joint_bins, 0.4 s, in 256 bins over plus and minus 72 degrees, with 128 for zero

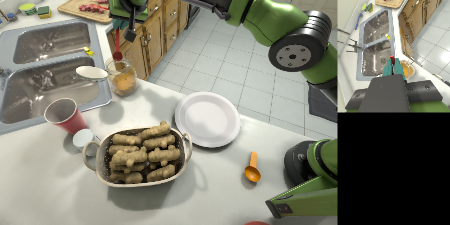R joints -43 55 -10 32 -17 56 32, 581 445 260, 64 32 -69, 6 -93 -37, 10. Camera 46 476 533, 51 -19 -84, -35 -94 0

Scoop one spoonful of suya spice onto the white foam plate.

126 131 126 126 125 125 129 0
